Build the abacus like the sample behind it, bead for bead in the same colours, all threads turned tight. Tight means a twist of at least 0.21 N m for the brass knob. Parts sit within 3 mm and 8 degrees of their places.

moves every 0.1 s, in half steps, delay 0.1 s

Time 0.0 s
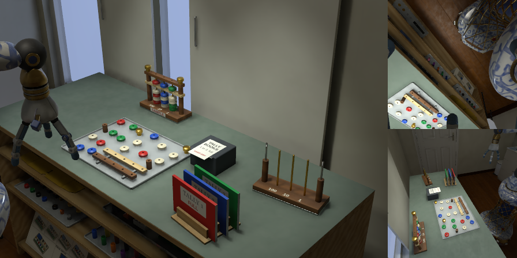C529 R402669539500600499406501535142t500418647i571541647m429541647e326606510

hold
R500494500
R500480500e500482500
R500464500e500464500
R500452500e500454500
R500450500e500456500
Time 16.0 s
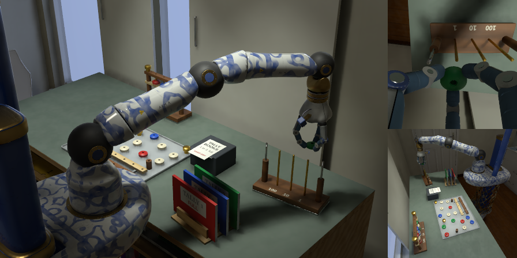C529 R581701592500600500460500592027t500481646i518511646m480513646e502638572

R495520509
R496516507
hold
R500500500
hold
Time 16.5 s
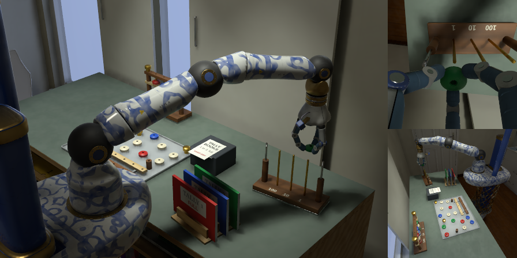C529 R581704593500600500460500592027t500481646i518511646m480513646e501639573

R500502500
R496516498
R495532497
R495536497
R496534498
R497528501
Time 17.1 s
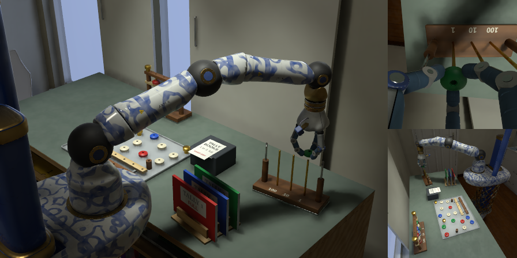C529 R580709592500600500460500592027t500481646i518511646m480513646e501638575

R497530501
R500542500
R500558500
R500568500t499507497
R500570500
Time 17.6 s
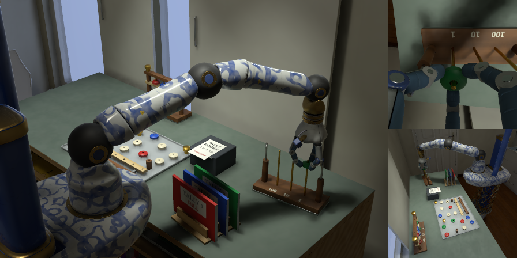C529 R580721593500600500460500592027t500481646i518511646m480513646e501643576

R501558498
R500544500
R499522502
R500508500
hold
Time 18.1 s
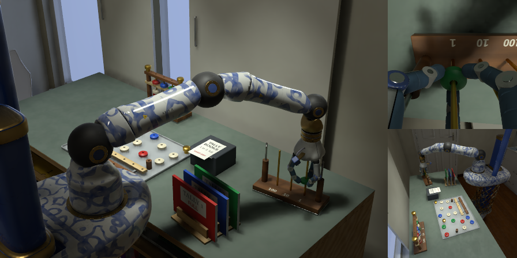C529 R580733593500600500460500592027t500481646i518511646m480513646e503648576

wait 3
R500498500t500503499i494498498m508496497
Rt500499500i499500500m501500500
R500496500i501501500m499500500
Rt500499500i501501500m499501500
R500496500t500498500i502501500m499501500
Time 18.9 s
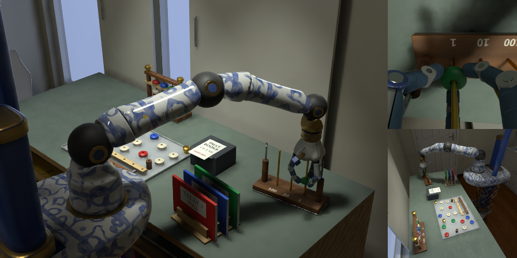C529 R580732592500600500460500592030t500479646i520512646m478514647e503647576

R500494500t500497500i502502500m498501500
R500474500t500490500i507504500m493504500
R498450499t500487500i510505500m491505500
R498420499m493503500
R500400500e490464497
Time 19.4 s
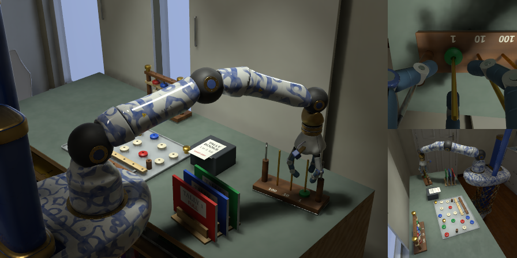C529 R579725592500600500460500592048t500468646i527516646m471518647e502644576

R500394500500502500500
R495404504
R473432515499506502500
R446460532499508502500
R417482552499512502500
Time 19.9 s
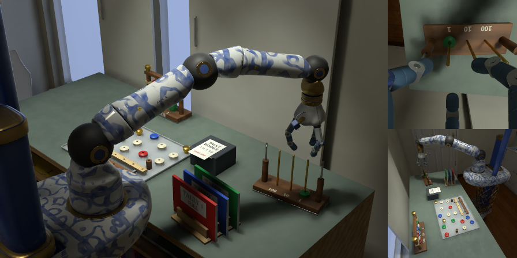C529 R574702596500600500464500593055t500465646i530517646m469518647e495630578

R399492563500516500500
R391498570500520500500e410438551
R386502570499522502500e411452547
R385508574499524502500
R385516572499526502500
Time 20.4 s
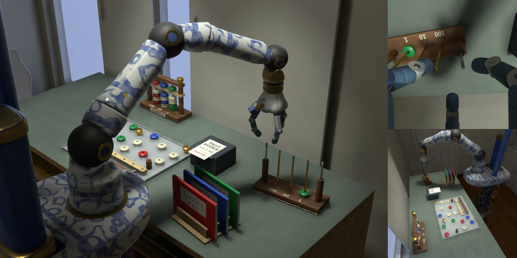C529 R547702614501600500481500598055t500465646i530517646m469518647e472615589

R388524571499526502500
R388532571499526502500e427488533
R388536571499526502500e429496534
R389536569501528503500e430502532
R390538568501526503500
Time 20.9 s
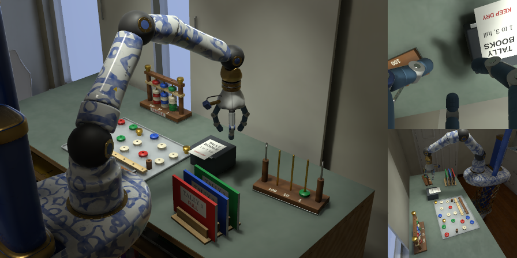C529 R518710633500600500505500600055t500465646i530517646m469518647e453611598

R392540569499526502500
R392542569499524502500
R394546569500524500500
R396554564500522500500e439530533
R399562563502518501500e442540535
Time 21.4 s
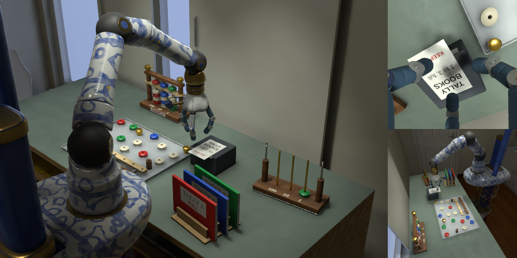C529 R490722651500600499527500596055t500465646i530517646m469518647e437617606

R417568552502514501500
R437570541502512501500
R462564523
R485552510
R498528504
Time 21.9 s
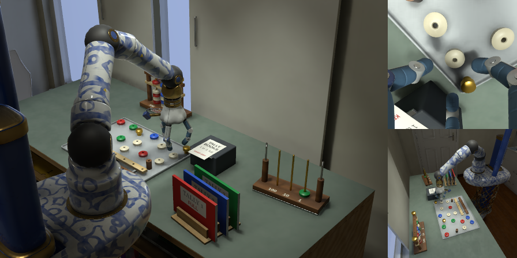C529 R476738660500600500535500594055t500465646i530517646m469518647e430626612

R500510500500500500500
hold
hold
hold
R500500500
R499510502t500504500i496498500m505497500
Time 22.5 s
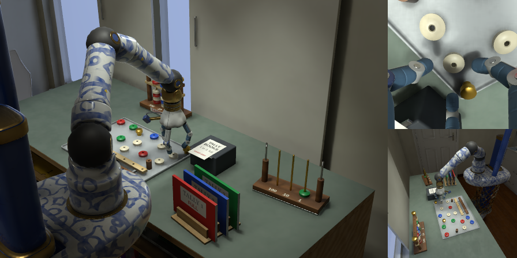C529 R476740660500600500535500594055t500465646i530517646m469518647e431628613

R496528503
R497540501i496498500
R497542501t500504500i496498500m505497500
R498530499t500504500i496498500m505497500
R500516500i496498500
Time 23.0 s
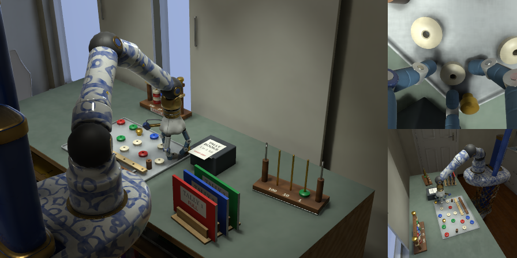C529 R475749660500600500535500594041t500471646i525515646m476514647e432633616

Rt500504501i496498500m505497500
Rt500504501i496498500m505497500
Rt500504500i496497500m505497500
Rt500506500i496497500m505497500
Rt500506500i499499500m502499500
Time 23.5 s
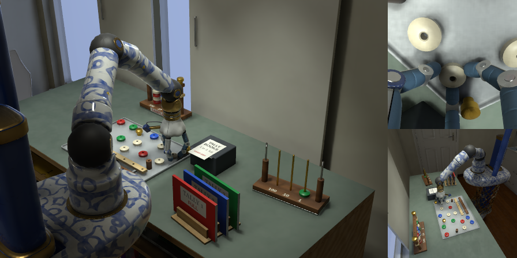C529 R475749660500600500535500594031t500476647i521512647m481511647e432633616

Rt500504498i495497498m505497497
Rt500507496i490494495m511494494
Rt500510495i485491492m515491492
Rm514493493
R498486499m513494494
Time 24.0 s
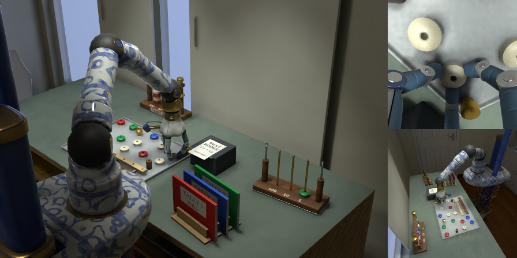C529 R475749660500600500535500594026t500478646i520512646m483508646e432633616

R498464499i486492493m513495494e487480491
R507436495500496500500e489462483
R524412486500492500500m513496494e499446472
R545404472500486500500e516438466
R570406456500482500500e532442463
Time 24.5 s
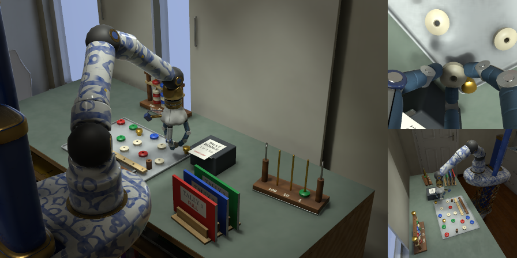C529 R480732657500600501529499596026t500479646i520512646m484509646e432622610

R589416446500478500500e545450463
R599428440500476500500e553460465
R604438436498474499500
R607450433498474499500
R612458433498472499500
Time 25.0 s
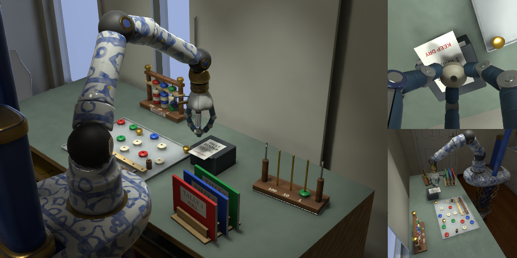C529 R502715643500600501510499599026t500479646i520512646m484509646e442613602

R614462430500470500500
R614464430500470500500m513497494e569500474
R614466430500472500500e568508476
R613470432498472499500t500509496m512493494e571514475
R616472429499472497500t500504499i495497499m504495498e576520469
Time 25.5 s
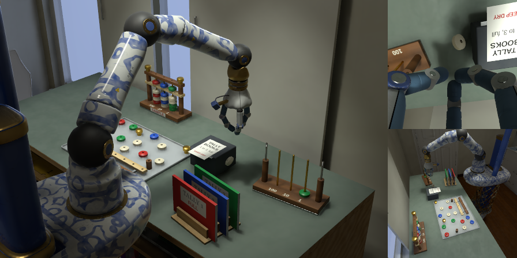C529 R534705623499600500482500598004t500487643i508505640m495506641e464612593

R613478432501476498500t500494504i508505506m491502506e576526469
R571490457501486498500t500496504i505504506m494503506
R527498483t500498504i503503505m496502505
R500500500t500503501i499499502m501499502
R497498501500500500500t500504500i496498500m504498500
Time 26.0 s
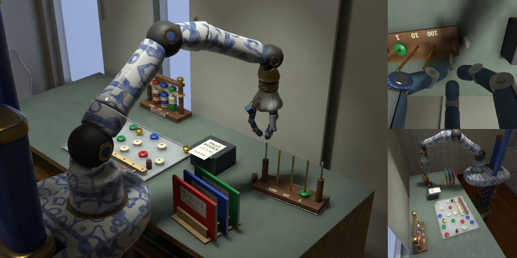C529 R549702614500600500471500596012t500485647i513507647m489506647e475616589

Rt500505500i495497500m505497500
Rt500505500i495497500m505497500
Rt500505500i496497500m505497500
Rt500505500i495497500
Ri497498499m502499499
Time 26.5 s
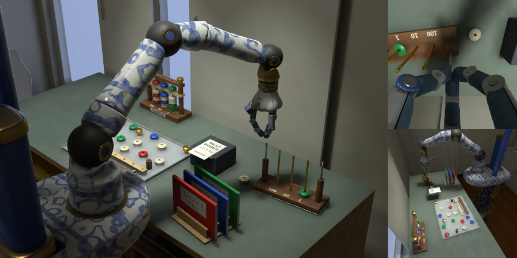C529 R549702613500600500471500596000t500491647i508504648m494503648e475616589

R500492500t500501499i498499498m503499498
R498474499t500492499i506504499m495503499
R491466504500502500500t500480500i517510500m483510500
R473492517500506500500t500476500i522513500m476514500
R458534527500508500500t500480500i519511500m479512500
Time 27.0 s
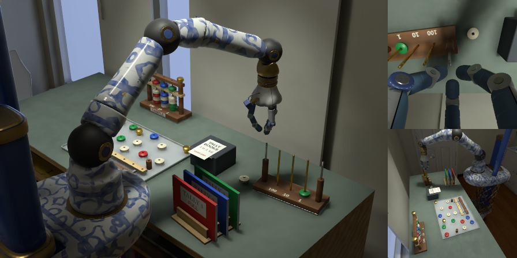C529 R548698614500600501472499596021t500480647i516509647m486508647e474614588

R453576531500510500500
R457604529500512500500m495503499
R464616524500514500500e494540540
R472618519498512499500
R481608510498510499500
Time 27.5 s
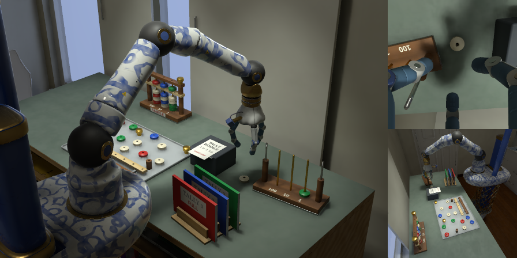C529 R537724622500600500482500598055t500465647i531518647m470518646e470621597

R488594505500506500500
R495570502
R499546502501502498500
R500522500
hold
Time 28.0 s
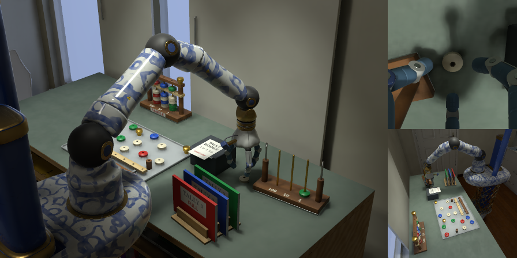C529 R535740623500600500486500599055t500464647i531518647m470518646e473629600

hold
hold
R500512500t500505500i496498500m503498500
R500524500t500506500i495497500m504498500
R499534502t500506500m504498500
R499538502t500506500i495497500m504498500
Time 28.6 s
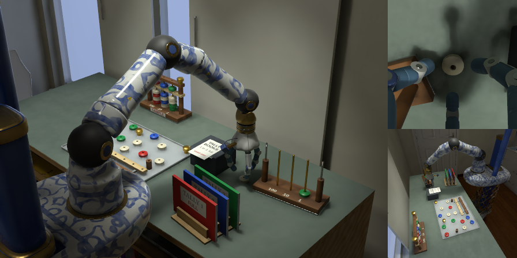C529 R535743623500600500486500599049t500468647i529516647m471517646e474630601

R498534499t500506500i495497500m504497500
R500526500t500506500i495497500m504497500e505520507
R500514500t500506500i495497500m504497500e502512505
Rt500506500i495497500m504498500e501506503
Rt500506500i495497500m504498500
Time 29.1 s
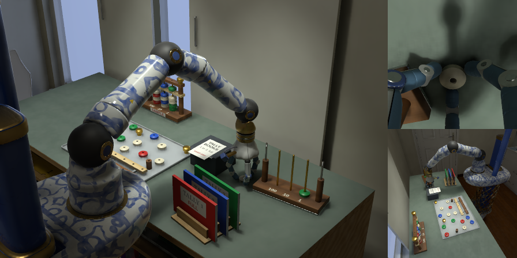C529 R535750623500600500486500599032t500478647i521512647m477513646e475635602

Rt500502499i498499499m501500500
Rt500505497i493496496m506496497
Rt500509496i488493494m511493495
Rt500511495i486491493m514491493
hold
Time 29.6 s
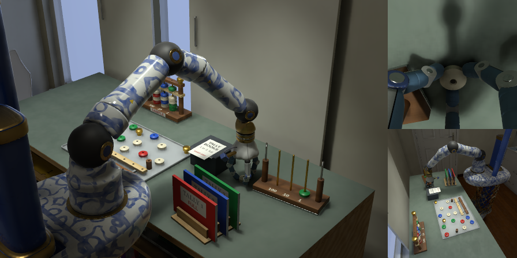C529 R535750623500600500486500599028t500480647i519511646m479512646e475635602

Rm513492494
hold
R500496500
R500476500
R500448500500498500500
R500416500500496500500
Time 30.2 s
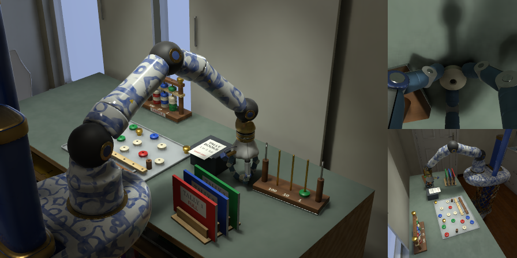C529 R535749623500600500486500599028t500480646i519511646m479512646e475634602

R501392498499494502500
R508376493499490502500e477438476
R517368489499488502500e480442471
R531368481500486500500e491450466
R543374471500486500500e507464463
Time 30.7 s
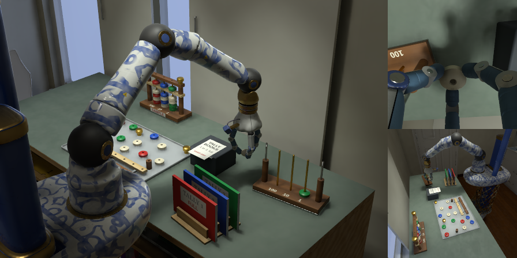C529 R537717621500600500478500598028t500480646i519511646m479512646e469617594

R559382464499484502500
R571398454499484502500
R589440442500486500500
R600486434500486500500
R596534441500488500500
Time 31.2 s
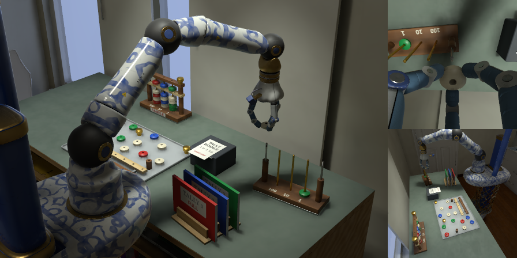C529 R555694609500600500465500594028t500480646i519511646m479512646e481617584

R578560454500492500500
R550562468
R530550478501498498500
R515526490
R505510498
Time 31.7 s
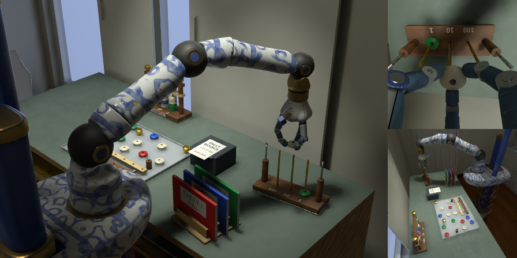C529 R569705600499600500461500592028t500480646i519511646m479512646e492628580

hold
hold
R498512499
R497524501e499510511
R499528502
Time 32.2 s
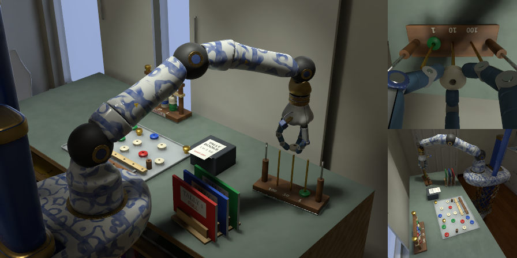C529 R570708600500600500460500592028t500480646i519511646m479512646e492629581

R499526502
R500530500
R500538500
R500552500
R500564500
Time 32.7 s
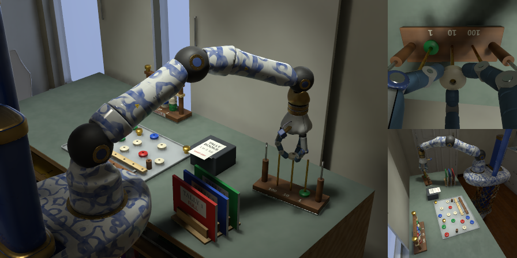C529 R570717600500600500460500592028t500480646i519511646m479512646e493633582

R500570500
R500568500
R500554500
R500538500
R500522500
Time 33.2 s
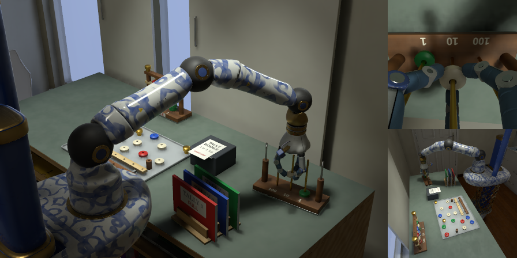C529 R570733600500600500460500592028t500480646i519511646m479512646e496641583

hold
hold
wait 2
Rt500508497i491493496m510494496
R498496499t500503499i497498499m503498499
Rt500499500i501500500m499500500
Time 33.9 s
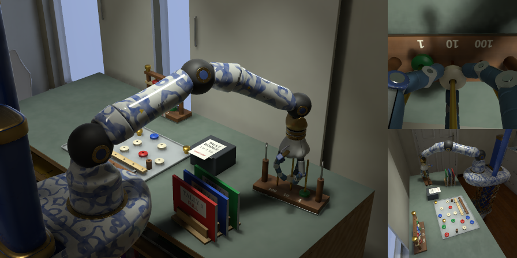C529 R570735600500600500460500592028t500480647i519511646m479512646e496641583

R500496500t500499500i501501500m499501500
Rt500498500i502501500m499501500
R500492500t500498500m498501500
R500474500t500493500i505503500m495503500
R500450500t500488500i509505500m490505500
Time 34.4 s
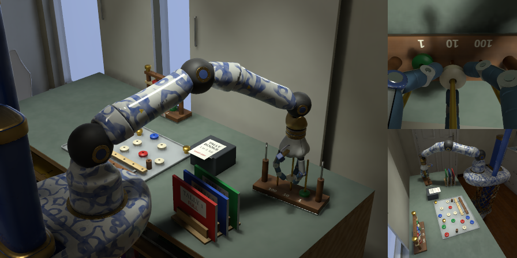C529 R570734600500600500460500592034t500477647i521513647m477513646e496639583

R498420499t500489500i509505500m492505500e485462499
R500398500m496503500e481456497
R500392500m499501500e484458491
R497400501e485462490
R478424511
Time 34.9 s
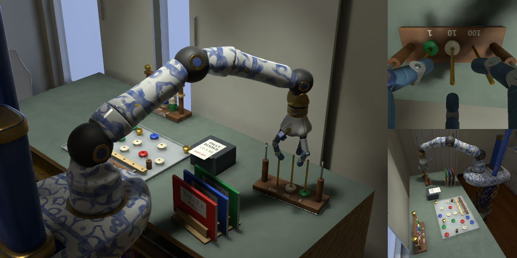C529 R570711600500600500460500592055t500465647i530518647m469518646e492629582

R454448522
R424474538
R402492549
R387504557
R382510561e416456529
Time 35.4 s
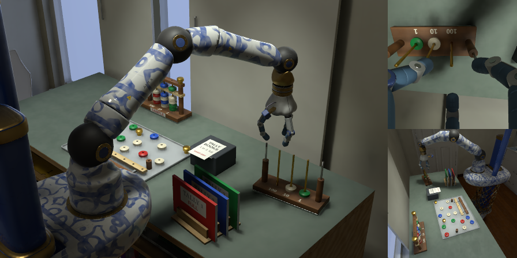C529 R553702609500600500460500592055t500465647i531518647m469518646e475614586

R381518560e419466527
R381524560e424472522
R383528559e430478519
R383532559e435484519
R383534559e438490518
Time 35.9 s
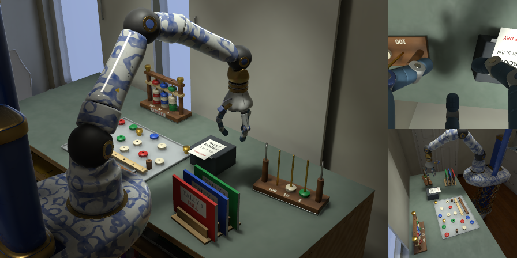C529 R525707623501600500460500592055t500465647i531518647m469518646e459608591

R383534559e439496519
R383534559e441502520
R387536557e444506519
R387538557e445510522
R384540557e444516524
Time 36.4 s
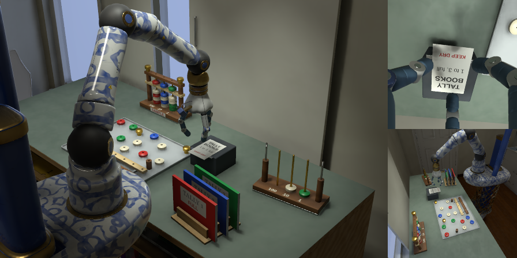C529 R496716639501600500460500592055t500465647i531518647m469518646e443607596

R384540557e444520527
R386542558e444526527
R389542558e444530527
R389544558e447536526
R399546552e452538526
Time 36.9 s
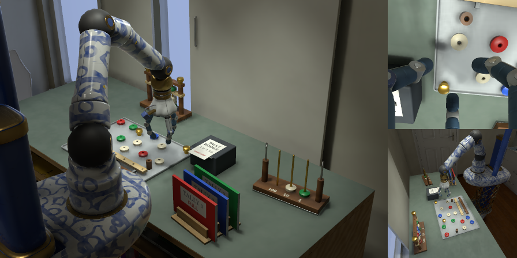C529 R463728656501600500460500592055t500465647i531518647m469518646e425615605

R416548541e462540525
R447548526e477536522
R475542512e492530519
R495526504
hold
